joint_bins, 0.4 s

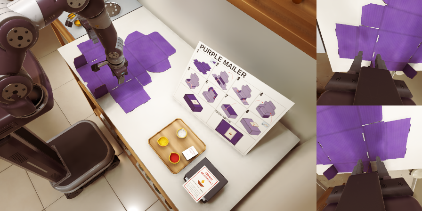R joints -2 35 34 100 40 15 -34, 400 -138 103, -1 16 -99, -5 -99 -16, 40. L joints 0 43 25 96 27 18 -29, 439 156 100, 0 -14 -99, -6 -99 14, 40. Torso joints 804. Base. Camera 167 -734 917, 30 39 -87, 78 -62 -1

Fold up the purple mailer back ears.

138 188 76 88 41 154 204 109 131 191 93 59 76 165 178 109 128 128 128 128
